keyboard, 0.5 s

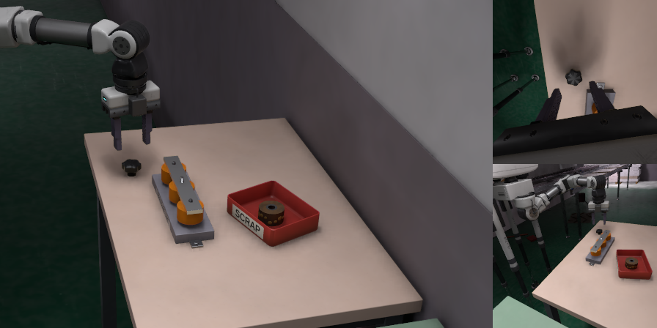R -197 797 1539, 1 100 0, 87 -1 50, 54. Camera 882, 3 48 88, 100 -5 0

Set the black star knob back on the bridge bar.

> a3 f18 w2
